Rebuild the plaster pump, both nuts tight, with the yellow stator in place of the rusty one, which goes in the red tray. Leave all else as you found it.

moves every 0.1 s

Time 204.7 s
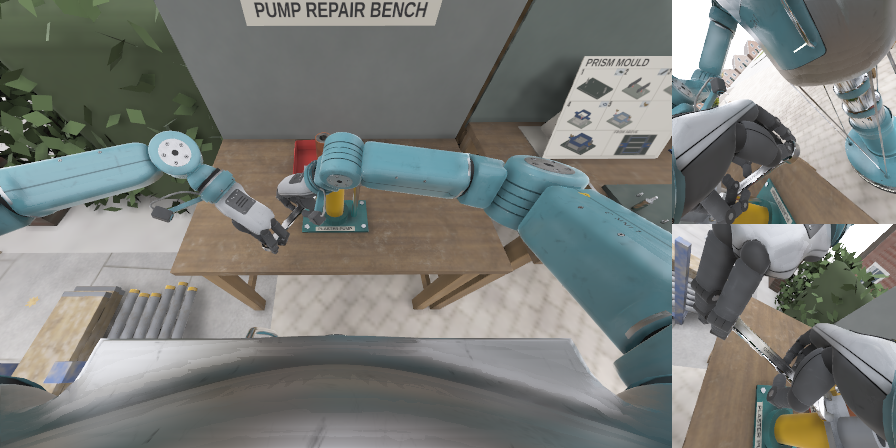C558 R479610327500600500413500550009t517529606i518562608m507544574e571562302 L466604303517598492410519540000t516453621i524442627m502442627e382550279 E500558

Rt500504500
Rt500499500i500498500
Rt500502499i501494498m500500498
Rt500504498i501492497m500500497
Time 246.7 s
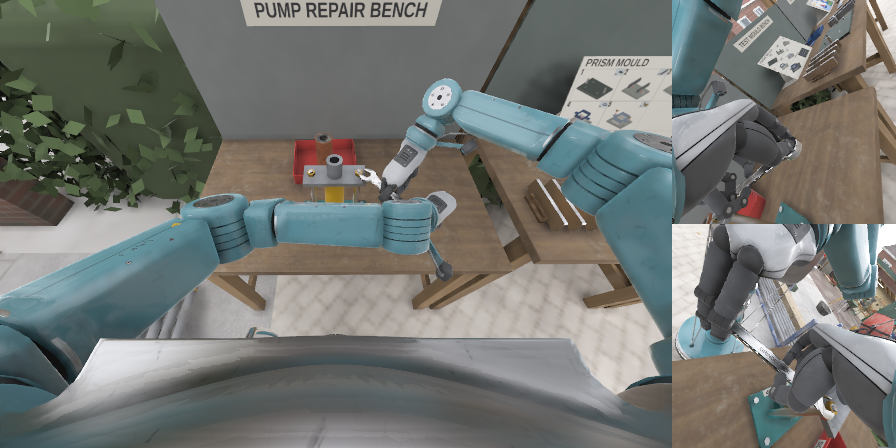C558 R536609337500600500422500437006t517532606i518561608m507545563e592551299 L553606317514596524430527434000t520451620i523440627m503441627e455574295 E500558

R494501504 L496502502
R494501505 L495501503
R494501505 L495501503
R494501505 L496501503
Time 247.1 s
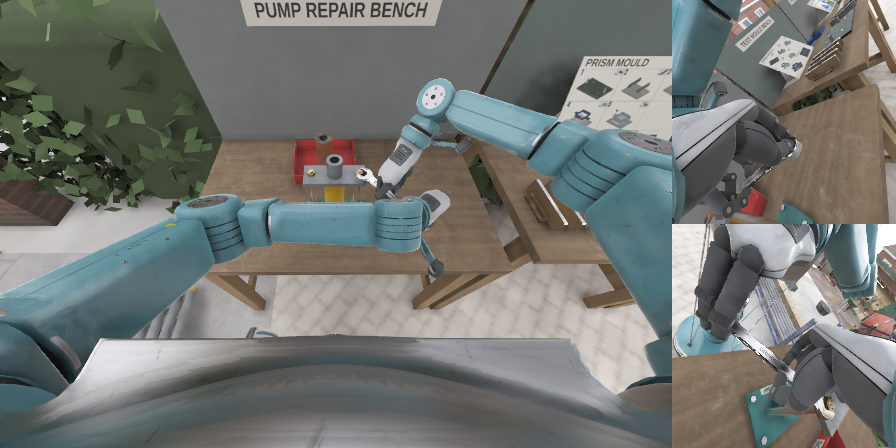C558 R533609339500600499422500437006t517532606i518561608m507545563e589551301 L550606319515596525430528434000t521451620i523440627m503441627e453575295 E500558

R494500504 L496500502
R495499504 L496500501
R495499503 L497500501
R495499503t500505497i502492495 L497500502
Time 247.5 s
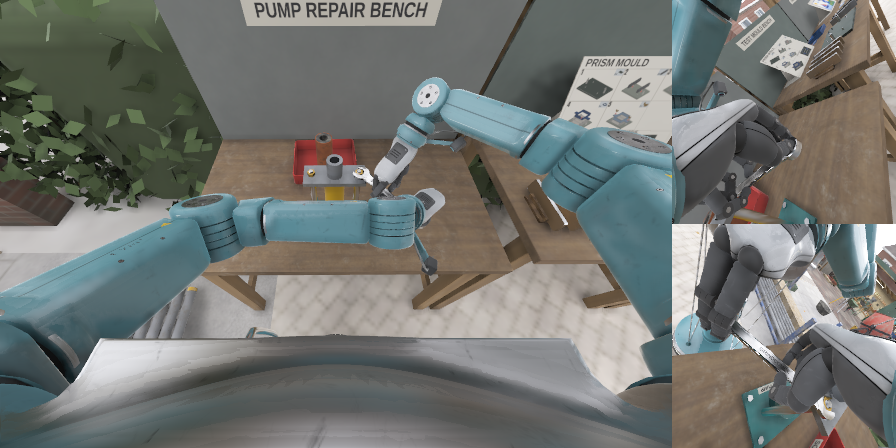C558 R531609340500600499422500437006t517532606i518561608m507545563e587551301 L548607320515596525430528434000t520451620i523440627m503441627e451575296 E500558

hold
hold
hold
R496500499500505500500 L493500494500505500500
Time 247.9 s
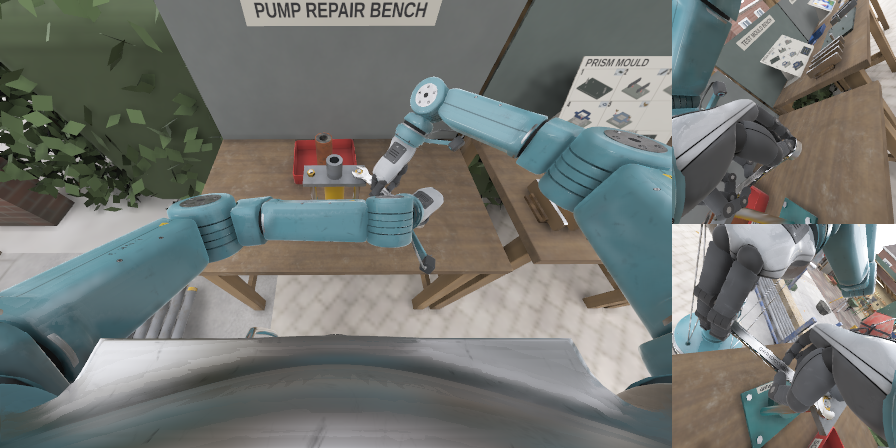C558 R531609340500600500422500438006t518532606i519561608m507545563e586551302 L548606320515596525430528435000t521451620i523440627m503441627e450575296 E500558

R493499497500510500500 L485500488500511500500
R491499495500513500500 L480500486500514500500
R490499495500513500500e512498496 L478501486499514500500
R489499495500512500500 L476500485499513500500t505475483i496529488m501515493
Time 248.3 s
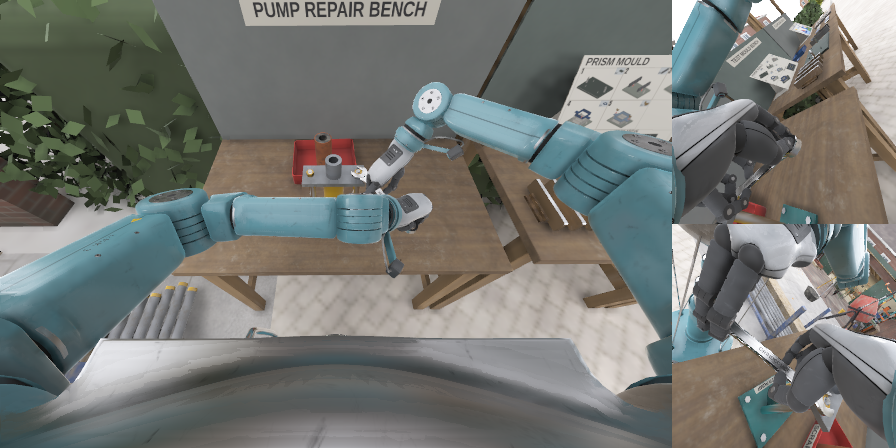C558 R527609338500600500412500452006t518532606i519561608m507545563e590551300 L541606315520596522418529450000t522447618i523437628m503440628e439573297 E500558

R489499496500512500500 L474500486499513501500
R489500496500513500500 L474501487499514501500e468486503
R490500497500512500500 L475501489499513501500t498482489i496534484m502519490e469485503
R492499498500508500500 L482501492499508500500e480490501
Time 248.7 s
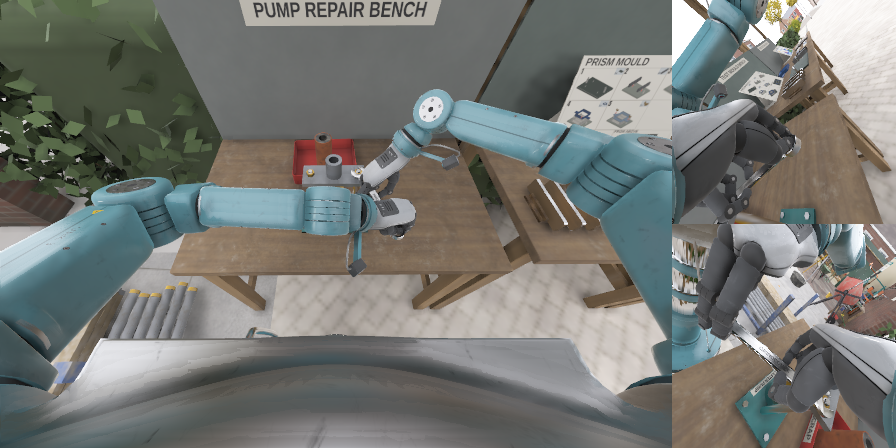C558 R524609337500600500406500467006t518532606i519561608m507545563e594551298 L533606312524596518411529465000t520447619i522437628m502439628e427569299 E500558

L489501495
R498500501 L493501498500500501500
hold
hold
R497499501500502500500 L489501498499502501500
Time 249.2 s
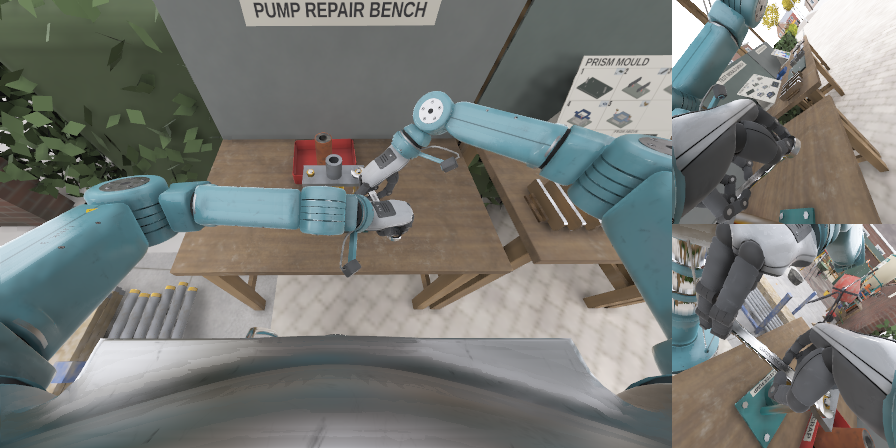C558 R524609337500600500405500468006t518532606i519561608m507545563e594551298 L532606311524596517410529467000t519447619i521437628m501439628e425568299 E500558

R496499501500503500500 L486501497499504501500
R497500501 L487502497500503501500
hold
hold
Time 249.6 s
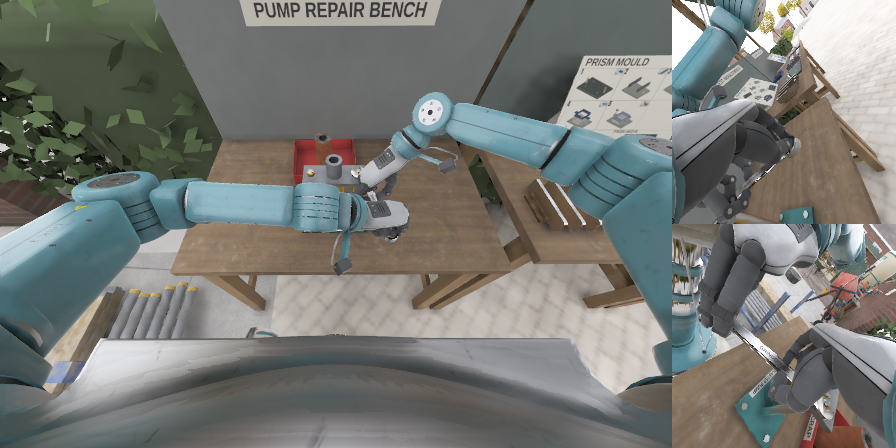C558 R523609336499600500404499470006t518532606i519562608m507545563e594551298 L530606311525596516409529471000t519447619i521437628m501439628e423566299 E500558

hold
R498499501500503499500 L489502498500502501500
R496499501500505499500 L486501498500504501500
L487502498499503501500
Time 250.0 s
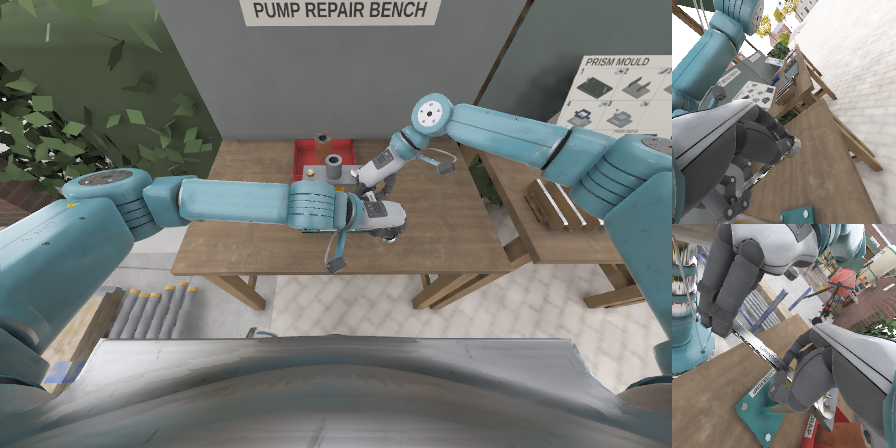C558 R522609336500600499403500474006t518532606i519562608m507545563e595551298 L528606310525596515407528475000t519447619i521437628m501440628e421565299 E500558

R498500501501502500500 L490502499
hold
hold
R498499501500502500500 L489502499500502501500
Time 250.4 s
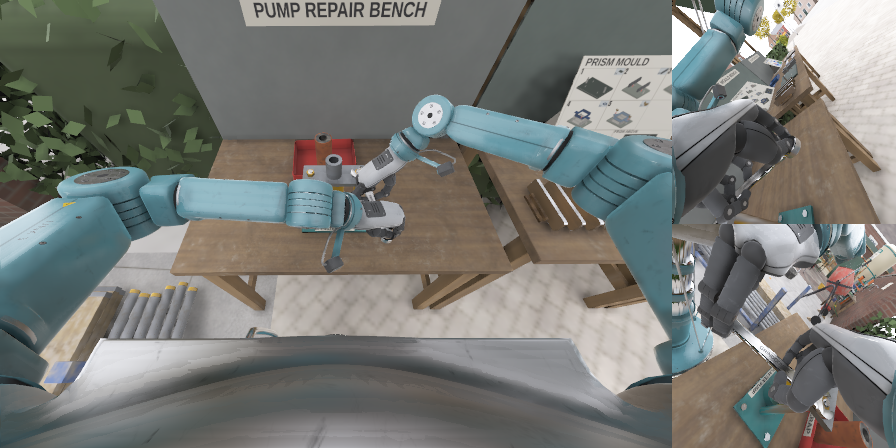C558 R522609336500600500403500475006t518532606i519562608m507545563e595551297 L528606310525596515407528476000t519447619i521437628m501440628e420564299 E500558

R497499501500504500500 L486501498500504501500
R497500501500504500500 L487502498
L490502499
hold
hold
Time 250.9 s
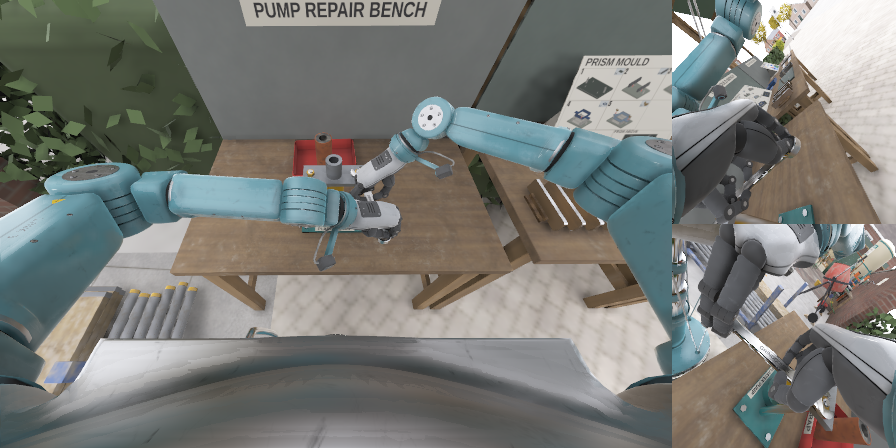C558 R521609336499600500402499479006t518532606i519562608m507545563e596551297 L526606310526596514406528479000t519447619i521437628m501440628e418563299 E500558

R498500502500502499500 L489502499500501501500
R497500501500504499500 L486502499500503501500
R497499501 L487502499
R498499502500502500500
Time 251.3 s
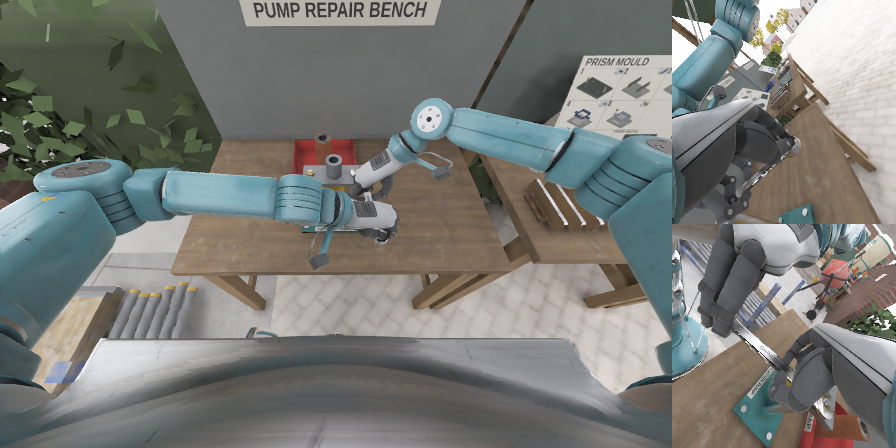C558 R520609336500600500402500482006t518532606i519562608m507545563e596551297 L525606309526596513406528482000t519447619i521437628m501439628e416561299 E500558

R499500502 L491502500499500501500
hold
hold
R498500502500503500500 L489502500500501501500
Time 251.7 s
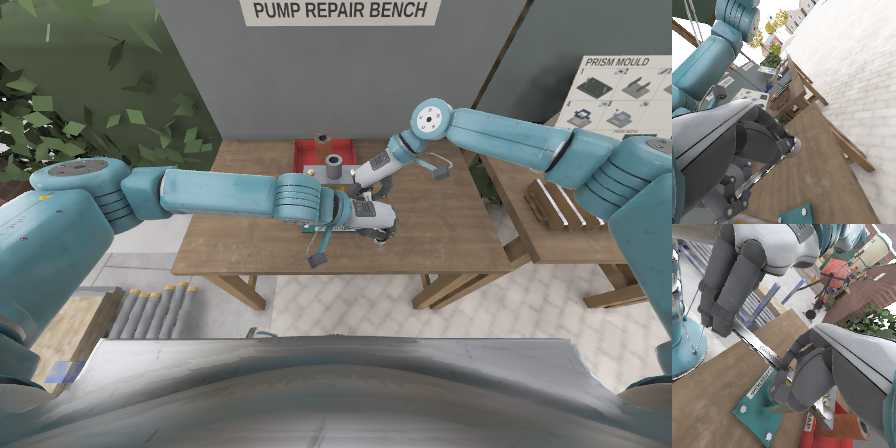C558 R520609336499600500402499483006t518532606i519562608m507545563e596551297 L524606309526596512406528483000t519447619i521437628m501440628e416560300 E500558

R497500501500505500500 L486502500500503501500
L487502500500503501500
L488502500
R498500502
